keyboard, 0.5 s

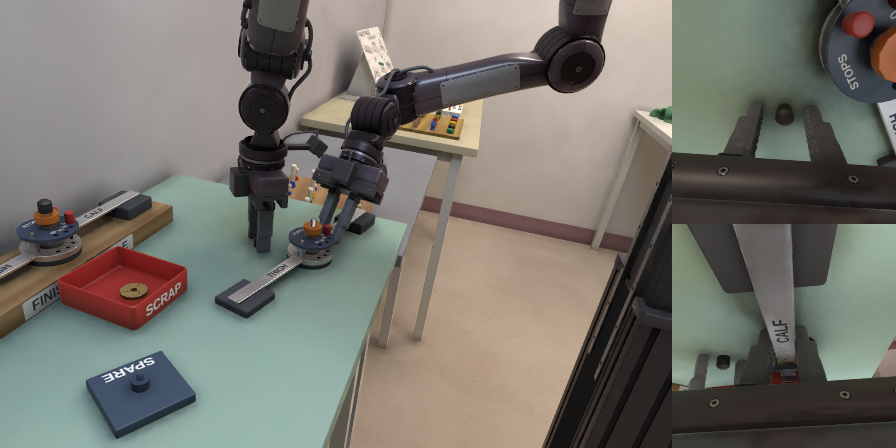R 28 363 722, -28 81 -51, 87 0 -49, 18. L -81 369 696, 0 100 0, 40 0 -92, 37. Base. Camera 1224, 5 43 90, 99 -11 0

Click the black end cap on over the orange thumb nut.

R> x18 L> d1 x37
